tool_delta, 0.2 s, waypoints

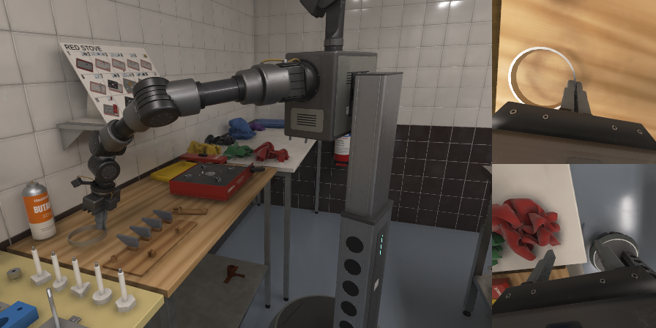R 275 380 1648, -8 98 15, 93 13 -34, 76. L -482 476 898, -25 97 9, 34 0 94, 3. Camera 513, -1 30 95, 100 2 0

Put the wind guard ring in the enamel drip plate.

R500500500 L493554479501500500497
